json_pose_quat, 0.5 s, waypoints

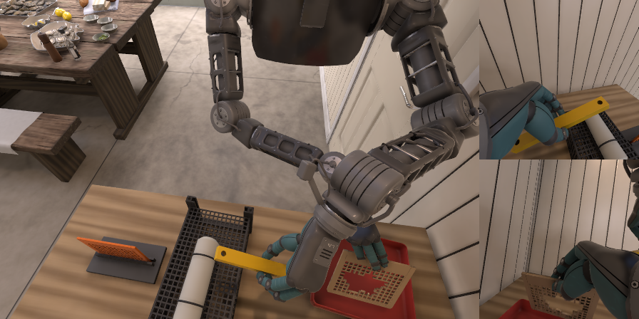R 611 194 170, 53 50 -69, 82 -10 56, 0, tips 16 40 123, 24 53 125, 6 53 124, -10 43 56. L 687 -51 272, -3 -56 -83, -100 0 4, 19, tips 15 -30 124, 24 -64 125, 6 -64 125, -11 -42 57. Base. Camera 802 -76 728, -60 -11 -79, -16 99 -1
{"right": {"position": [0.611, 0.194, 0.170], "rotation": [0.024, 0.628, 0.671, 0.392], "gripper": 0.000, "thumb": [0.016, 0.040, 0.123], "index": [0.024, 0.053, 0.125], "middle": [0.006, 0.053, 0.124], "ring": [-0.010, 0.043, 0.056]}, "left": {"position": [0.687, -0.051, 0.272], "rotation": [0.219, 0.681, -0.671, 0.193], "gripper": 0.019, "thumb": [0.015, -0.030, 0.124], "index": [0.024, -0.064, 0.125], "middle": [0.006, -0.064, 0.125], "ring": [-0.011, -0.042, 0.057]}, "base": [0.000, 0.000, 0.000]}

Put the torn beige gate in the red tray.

{"right": {"position": [0.614, 0.205, 0.164], "rotation": [0.031, 0.628, 0.669, 0.397], "thumb": [0.025, 0.091, 0.081], "index": [0.015, 0.022, 0.107], "middle": [0.004, 0.026, 0.105]}, "left": {"gripper": 0.004, "thumb": [0.015, -0.037, 0.123], "index": [0.023, -0.061, 0.124], "middle": [0.007, -0.061, 0.124]}}
